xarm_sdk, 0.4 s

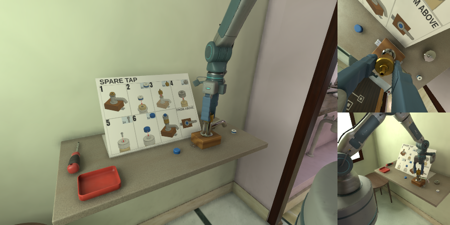R 591 -152 120, 0 1 -100, 44 -90 -1, 41. Base. Camera 98 324 381, 82 -46 -36, -48 -88 2
arm.set_servo_cartesian([591.2, -152.2, 119.9, -179.6, -0.1, 26.0])
arm.set_gripper_position(386)
base.move(0.0, 0.0, 0.0)

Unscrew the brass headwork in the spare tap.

arm.set_servo_cartesian([598.6, -146.3, 119.4, -179.5, 0.0, 51.7])
arm.set_gripper_position(293)
base.move(0.0, 0.1, 0.0)
